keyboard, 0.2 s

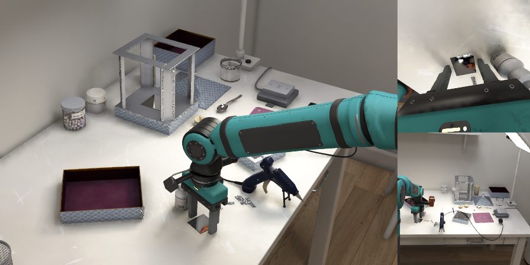R 42 942 1074, 0 100 0, -64 0 77, 62. Camera 1714, 2 54 84, 100 -4 0

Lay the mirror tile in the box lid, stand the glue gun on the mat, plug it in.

> a1 r1 s1 x17
